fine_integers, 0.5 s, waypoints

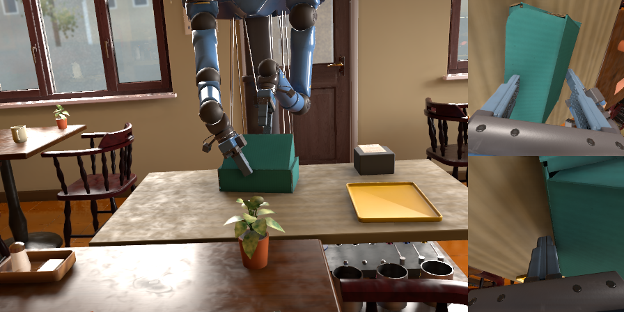R 679 28 79, 5 47 -88, -100 10 0, 0. L 518 77 191, 52 -5 -85, 85 -8 52, 78. Base. Camera 1975 231 484, -95 -18 -26, -16 98 -7
67894,2814,7866,-18408,20304,4616,0,51756,7712,19124,19874,18060,5087,7760,0,0,0

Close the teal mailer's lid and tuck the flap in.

67461,3055,7229,-18396,20315,4594,8,53367,7585,16092,20731,18835,3998,7756,-5,2,-1
